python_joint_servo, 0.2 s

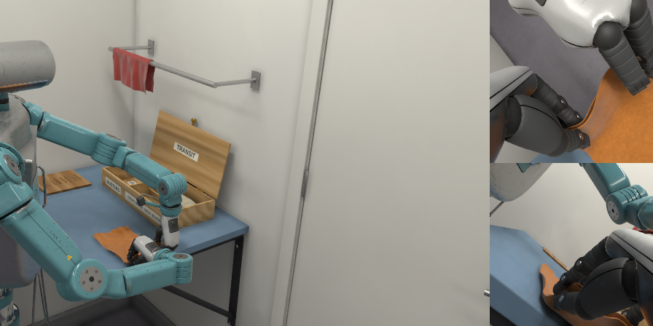R joints 40 16 -40 63 112 -87 -98, 394 -14 831, -28 63 -73, -30 66 69, 0, tips 16 38 125, 23 49 125, 4 47 125. L joints 74 3 -82 64 66 -87 -6, 476 27 835, -25 57 -79, -32 72 62, 0, tips 15 -37 125, 22 -50 126, 4 -47 125. Torso joints 304. Base. Camera 215 -1366 1675, 33 88 -36, 94 -31 9
right.servo_j([0.690, 0.275, -0.704, 1.098, 1.963, -1.517, -1.707])
right.gripper.move(0.000)
right.move_thumb(0.016, 0.038, 0.125)
right.move_index(0.023, 0.049, 0.125)
right.move_middle(0.004, 0.047, 0.125)
left.servo_j([1.288, 0.046, -1.429, 1.115, 1.143, -1.514, -0.099])
left.gripper.move(0.000)
left.move_thumb(0.015, -0.037, 0.125)
left.move_index(0.022, -0.050, 0.126)
left.move_middle(0.004, -0.047, 0.125)
torso.move(0.304)
base.move(0.000, 0.000, 0.000)

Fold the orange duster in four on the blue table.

right.servo_j([0.692, 0.294, -0.719, 1.175, 1.928, -1.480, -1.641])
right.move_thumb(0.017, 0.061, 0.116)
right.move_index(0.019, 0.035, 0.119)
right.move_middle(0.005, 0.040, 0.122)
left.servo_j([1.282, 0.109, -1.406, 1.211, 1.149, -1.503, -0.079])
left.move_thumb(0.017, -0.062, 0.116)
left.move_index(0.019, -0.034, 0.119)
left.move_middle(0.005, -0.042, 0.122)
